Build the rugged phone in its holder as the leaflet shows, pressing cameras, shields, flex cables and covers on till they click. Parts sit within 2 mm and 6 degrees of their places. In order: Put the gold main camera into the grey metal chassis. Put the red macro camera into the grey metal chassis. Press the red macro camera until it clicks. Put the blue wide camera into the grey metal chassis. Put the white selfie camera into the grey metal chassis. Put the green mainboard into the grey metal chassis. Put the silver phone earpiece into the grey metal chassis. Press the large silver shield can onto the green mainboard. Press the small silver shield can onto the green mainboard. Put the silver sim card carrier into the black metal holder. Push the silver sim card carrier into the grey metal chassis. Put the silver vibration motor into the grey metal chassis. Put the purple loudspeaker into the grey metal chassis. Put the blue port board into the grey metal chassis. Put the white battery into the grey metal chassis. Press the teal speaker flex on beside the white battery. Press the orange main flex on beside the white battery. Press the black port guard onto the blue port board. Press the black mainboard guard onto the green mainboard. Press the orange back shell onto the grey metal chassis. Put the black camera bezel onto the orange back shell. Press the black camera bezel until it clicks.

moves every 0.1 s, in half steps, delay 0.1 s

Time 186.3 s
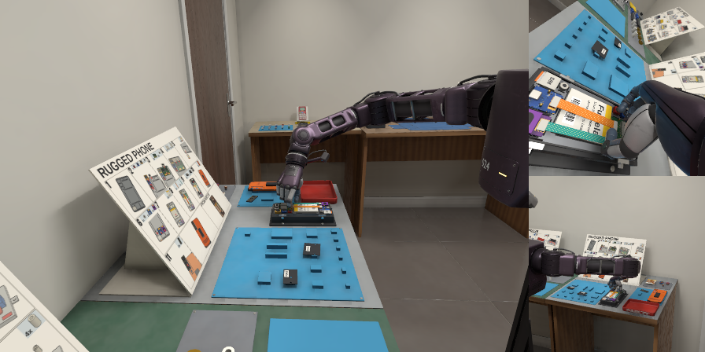C518 R518597454496600500457498410016t514519590i514560591m505536562r492534555l482533550e588534489

R512496497498542500500
R512498499498542500500
R510498497500540498500
R510500497500542498500
R510498497500542498500
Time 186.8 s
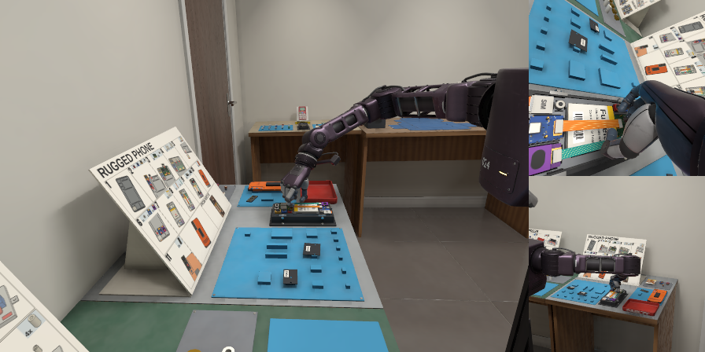C518 R520596454497600500429498430016t514519590i514560591m505536562r492534555l482533550e595530492

R510498499498542500500
R510498497498542500500
R510500497498542498500
R510500497500542498500
R510500499500542498500
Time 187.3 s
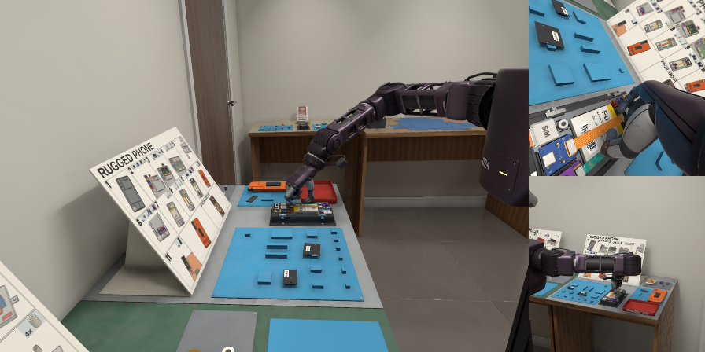C518 R523596454498600500409498458016t514519590i514560591m505536562r492534555l482533550e598528494

R510500499500542500500e508504503
R512500499498542500500
R512500497498542500500
R512500497500542500500
R512502497500540500500
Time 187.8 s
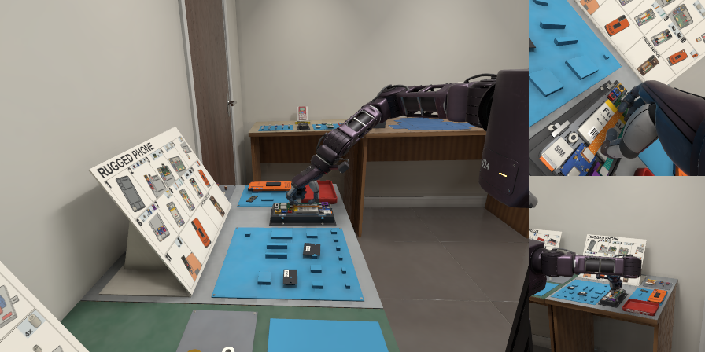C518 R525597454498600500400498492016t514519590i514560591m505536562r492534555l482533550e600530494

R510504499500530500500
R508506499
R504508498500504500500
R502506498
R500506498
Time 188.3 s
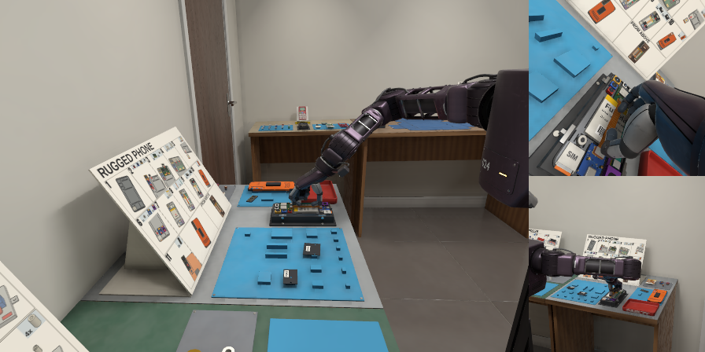C518 R527598454498600500400498509016t514519590i514560591m505536562r492534555l482533550e600532494

R500506498
Ri500500501
hold
R500500498t500500501
R500494498
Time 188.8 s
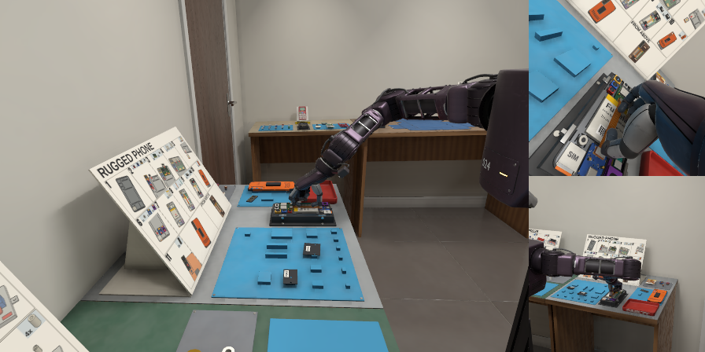C518 R527598454498600500400498509016t514519590i514560591m505536562r492534555l482533550e600533494

R500490498i500500501
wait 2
Ri500500499
hold
R500498496t499496500i499504500
R499490490
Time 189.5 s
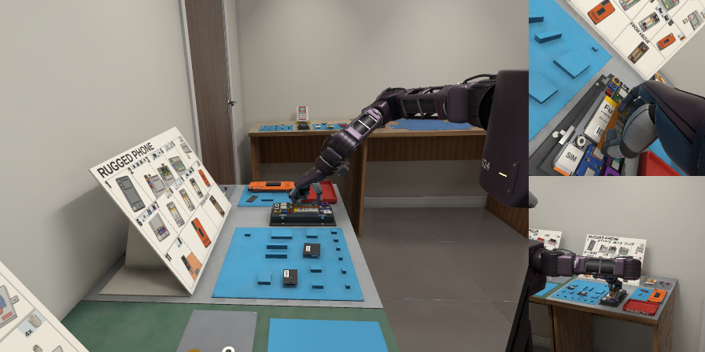C518 R527597454498600500400498509016t514519591i514560591m505536562r492534555l482533550e600532494

R496484478
R490486457
R486494433
R480498409e429510466
R477498396e414510451
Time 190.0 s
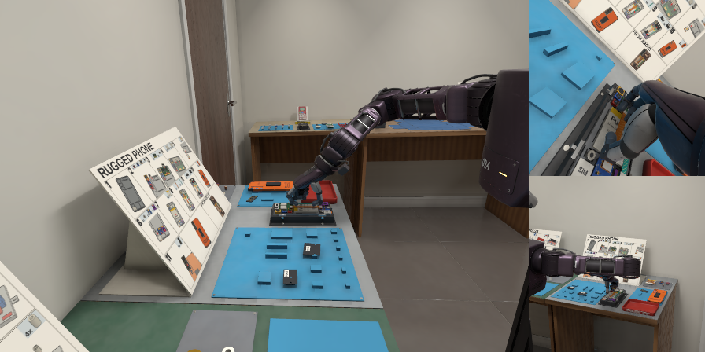C518 R525595447498600500400498509022t513515591i513564592m505536562r492534555l482533550e595532492

R474498386500500498500e407510442
R474500384e408512433
R472500384
R474498384e415502417
R474498382e414480407
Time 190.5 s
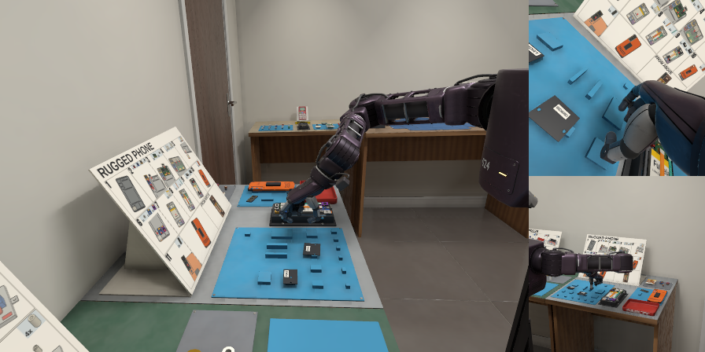C518 R518595421499600500400499509022t513515591i513564592m505536562r492534555l482533550e573535478

R474498382500500500500e415456393
R474500386e424448386
R477500394500500498500e441460391
R480508409e460488411
R486520425e474514428
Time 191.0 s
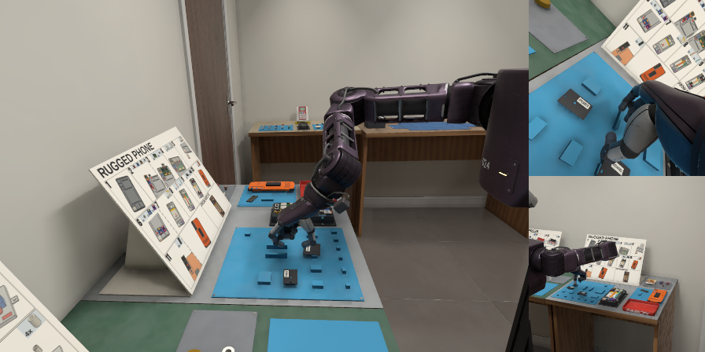C518 R512595394500600500400500509022t513515591i513564592m505536562r492534555l482533550e554527453

R492532449e484522447
R496536472e494528470
R499526490e499522490
Re500508496
hold
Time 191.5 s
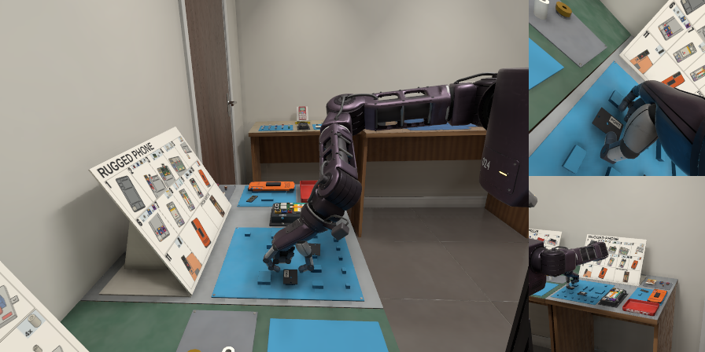C518 R509601383500600500400500509022t513515591i513564592m505536562r492534555l482533550e550532442

hold
hold
hold
R502504500
R502508500
R502510500
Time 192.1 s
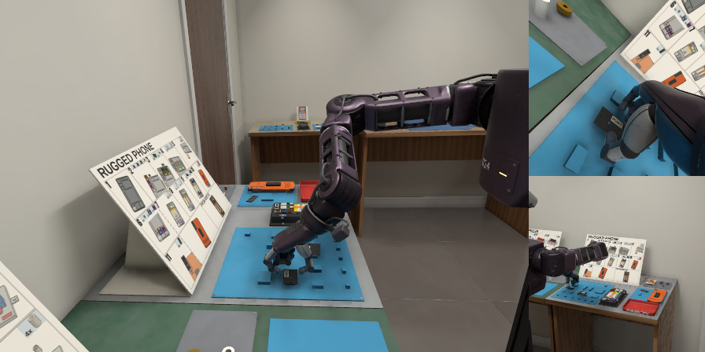C518 R509602383500600500400500509022t513515591i513564592m505536562r492534555l482533550e550532442

R502508498
R502508498
hold
hold
R502500498
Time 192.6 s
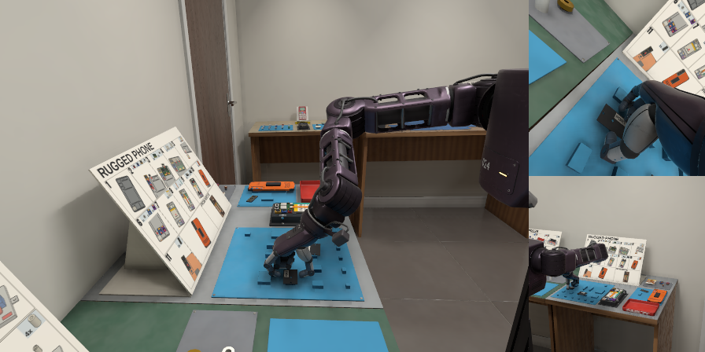C518 R509604383500600500400500509022t513515591i513564592m505536562r492534555l482533550e550533441

Rt501506500i501494500
hold
Ri501494500
Ri501494500
Rt500497499i500499499
Rt500500499i500497498m500500499r500500499
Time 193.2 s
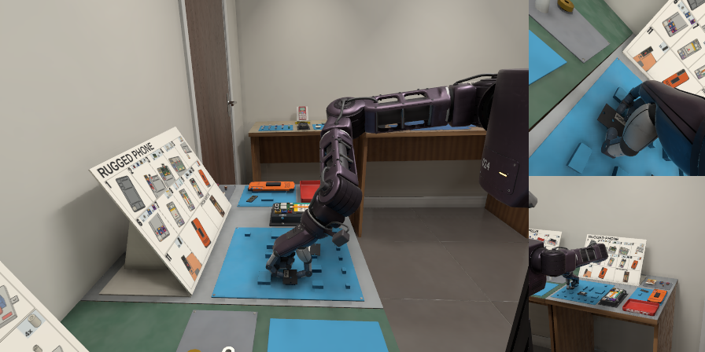C518 R509604383500600500400500509014t514520591i514557592m505536562r492534555l482533550e550533441

Rt500502499i500497498m500500498r500500497l500500498
Rt501504499i501495499m500500497
Rm500500497
Rt500503499m500500497r500500498l500500498
Rm500500497r500500498
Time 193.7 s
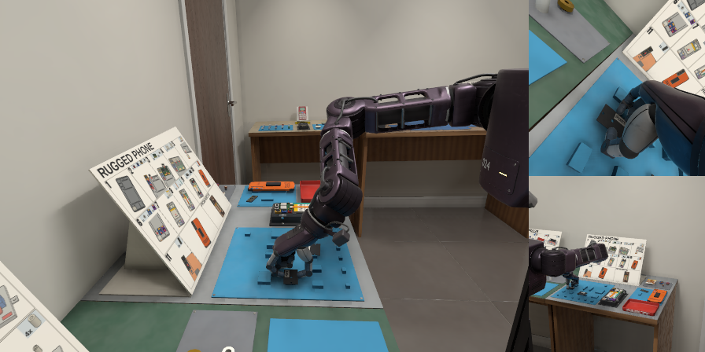C518 R509604383500600500400500509014t515520591i515556592m505536558r492534553l482533548e550533441

Rr500500498l501501498
hold
Rm500501499r499501498l500501499
R500498498
R500492500
R500478500
R504466504
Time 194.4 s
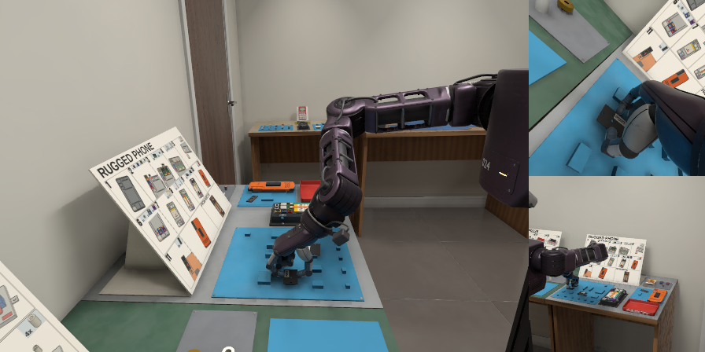C518 R509604383500600500400500509014t514520591i515557592m505537555r491535549l482534545e550533441

R512458519e504464522
R517458539e507446536
R527470564
R535484583e530464576
R542496597e542480589
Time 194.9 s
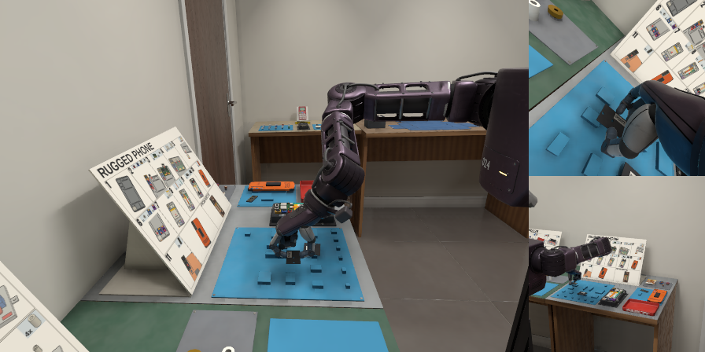C518 R512595390500600500400500509014t514520591i515557592m505537555r491535549l482534545e552524448

R543498601e550484590
R545500603502500500500e562502599
R545498603e570504594
R545500601e578500592
R543500601e583496581
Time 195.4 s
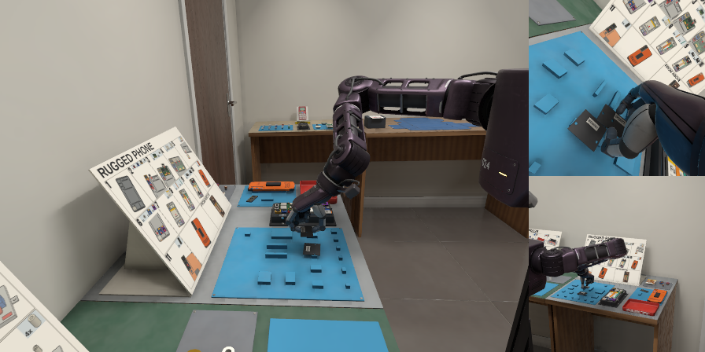C518 R522595414500600500400500509014t514520591i515557592m505537555r491535549l482534545e565522471

R543500601e593498579
R543500601e605504578
R542500595e610516569
R538500591e611518559
R535500579
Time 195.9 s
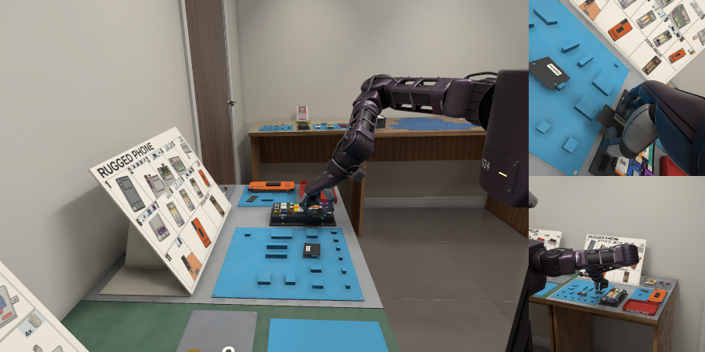C518 R533595439500600500400500509014t514520591i515557592m505537555r491535549l482534545e588523490

R530500570
R522500552
R515504539
R510504521
R505504508
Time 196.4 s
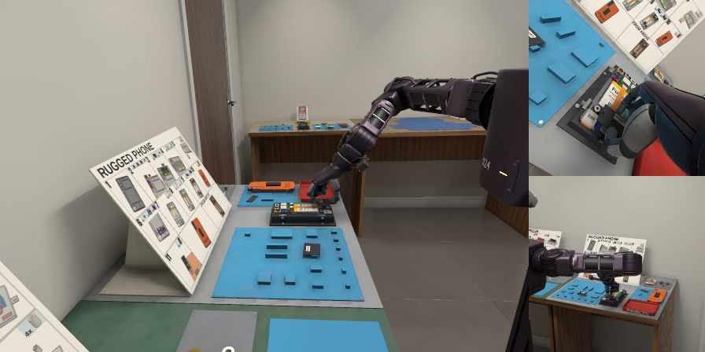C518 R540595454500600500400500509014t514520591i515557592m505537555r491535549l482534545e607525496

hold
Re506508499
hold
hold
hold
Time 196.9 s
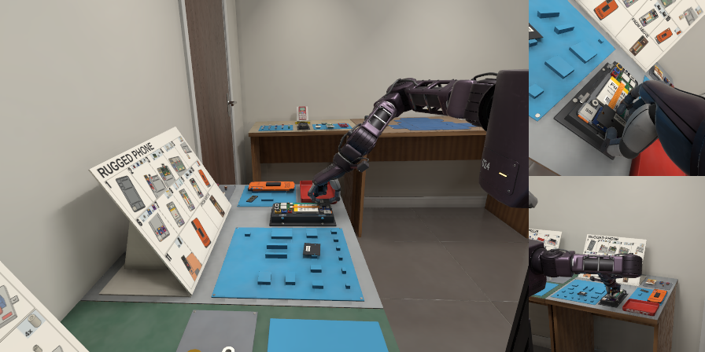C518 R540596455500600500400500509014t514520591i515557592m505537555r491535549l482534545e609526497

Rt499502499i501494497
hold
R500500500500500502500
R498502500500498504500
R498506500501498506500
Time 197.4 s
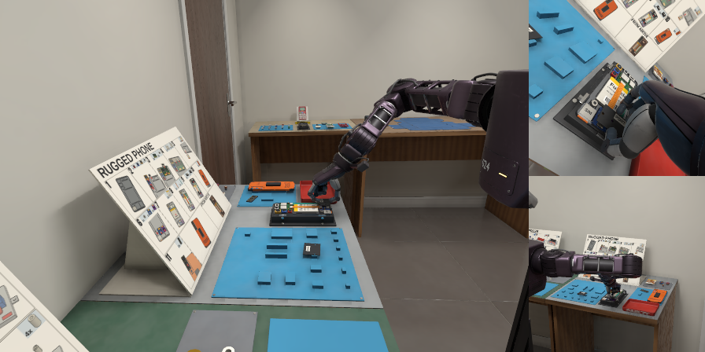C518 R540596456499600500400499509014t514520591i515556592m505537555r491535549l482534545e609526497

R500508498
R500508498
R500506498
R500506498
R502508498
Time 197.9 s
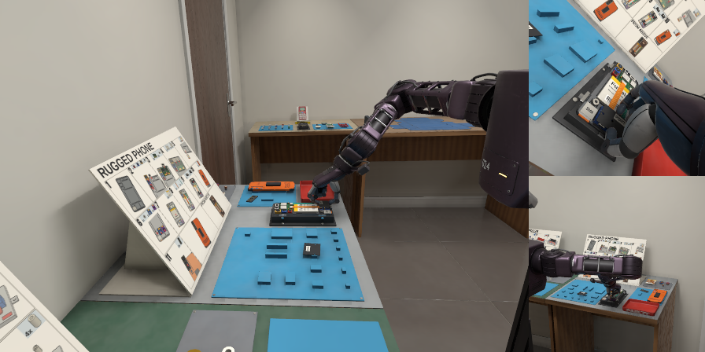C518 R540598456497600500400497508014t514520591i515556592m505537555r491535549l482534545e609527497

R502508498
hold
hold
R500500498
R500498498t499501500i500497499
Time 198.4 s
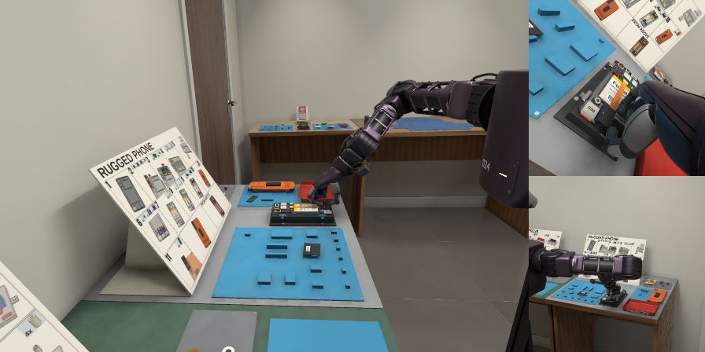C518 R540598456497600500400497508014t514520591i515557592m505537555r491535549l482534545e609527497

Rt500500501i500499500
Rt500498500i500502500
Rt500496501i500504500
Rt500496500
Rt500499500m500500503r500500502l500499502
Rt500500499m500500505l500499503
Rm500500505
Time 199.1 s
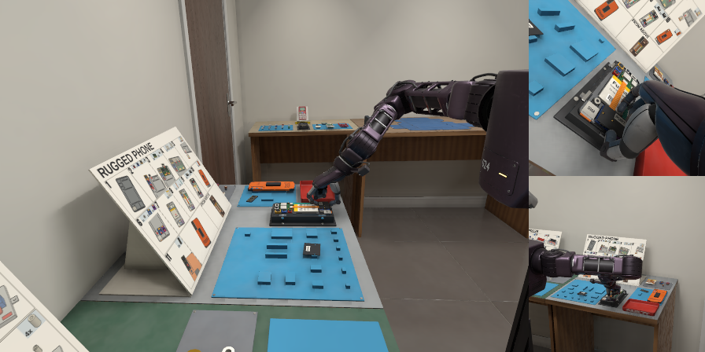C518 R540598456497600500400497508020t514517591i514561592m505537556r491535550l482534545e609527497

Rm500500504r500500502l501499502
Rl501499502
Rr500500502l500500501
Rr500500502l500500501
Rl500500501
R500498498t499495500i499506499
R497488492t497492500i498508499r500500501
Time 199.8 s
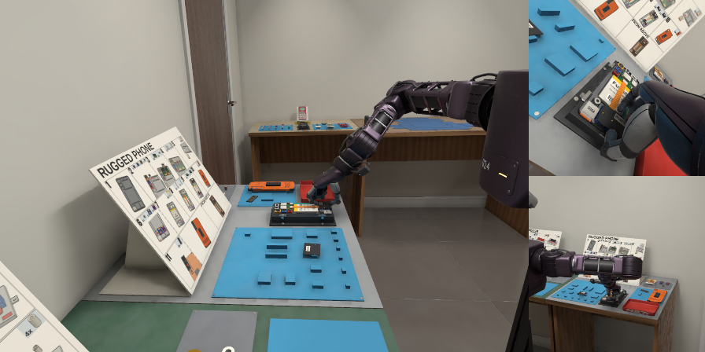C518 R540598456497600500400497508019t514517590i514561592m505537562r491534554l482533550e609527497

R494480480500502500500t498493500
R488480457t500497500r500499501
R481488435500504498500t501499500i500501500
R473496414500504498500
R467498398500506498500
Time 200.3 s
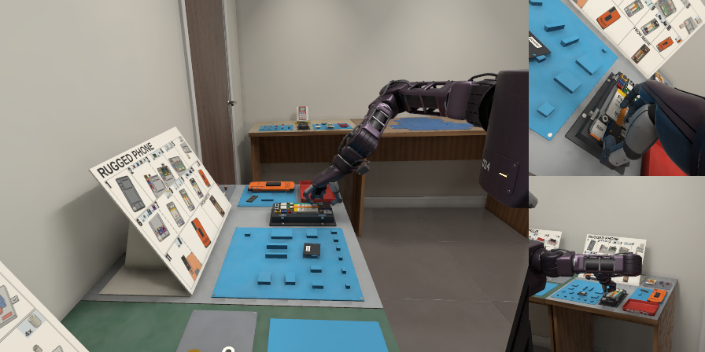C518 R537595447498600500401498510030t512510591i513569591m505537562r491534555l482533550e603527495

R467498390500508498500e380506438
R467500388500510498500e381506426
R467500388500508498500e391504421
R469504394498508498500e400492414
R472510408e412478409
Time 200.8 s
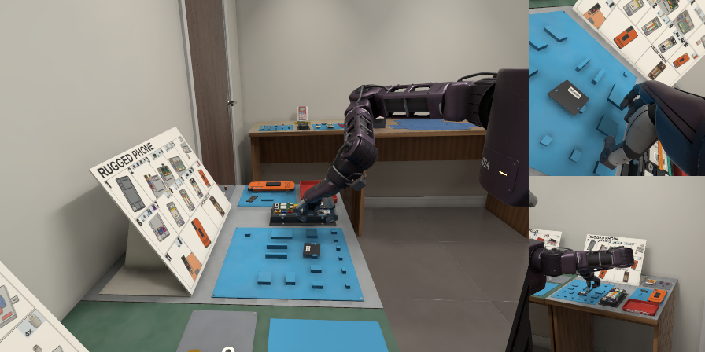C518 R528595421499600500401499516030t513510591i513569591m505537562r491534555l482533550e575528481

R478518424500504500500e427474416
R486528451e453486438
R494534472500502500500e471502460
R499528490e491512485
hold
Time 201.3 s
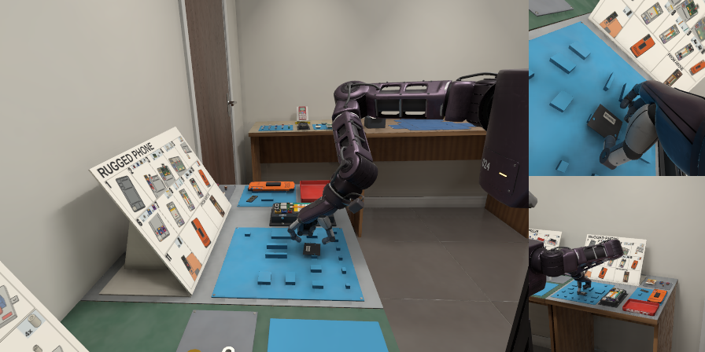C518 R524601408500600500402500520030t513510591i513569591m505537562r491534555l482533550e559525463

R502502498500500500500
R502500498
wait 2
R500502500
R502506500
R502510498
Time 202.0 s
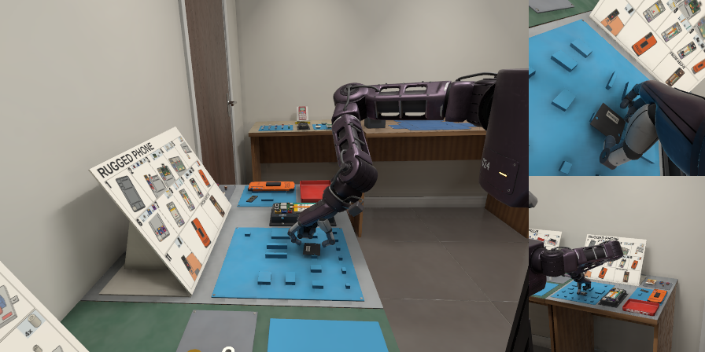C518 R524602408500600499402500520030t513510591i513569591m505537562r491534555l482533550e559526463

R502510498502500500500
R500508498
R500506498
hold
hold
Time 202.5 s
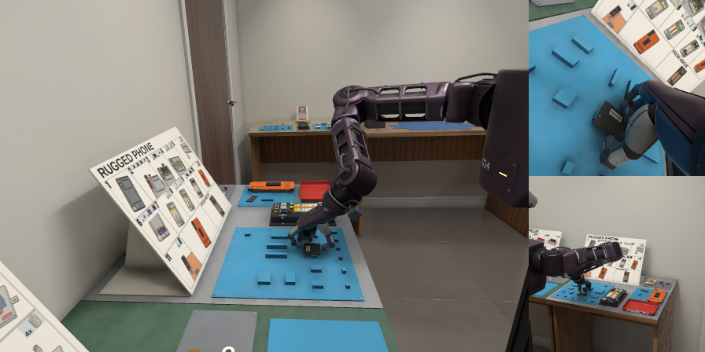C518 R524604408500600500402500520030t513510591i513569591m505537562r491534555l482533550e559528462

hold
Rt501505500i501495500
hold
Ri501495500
Rt500503500i500495500
Ri500495500
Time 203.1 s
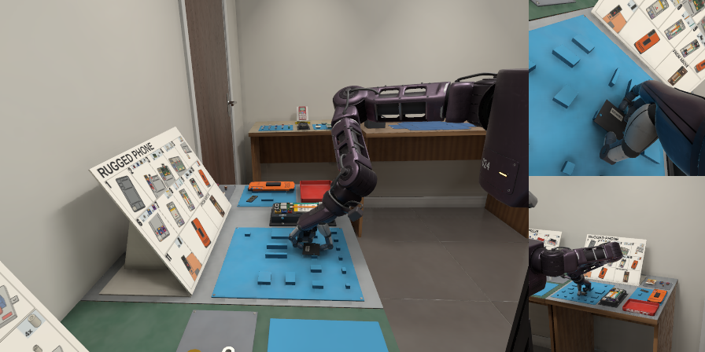C518 R524605408500600500402500520023t513514591i514564591m505537562r491534555l482533550e559528462

Rt500500499i499500500
Rt500500499i500498499
Rt500502500i501496499m500500497r500500498l501500498
hold
Rt500504500r500500497
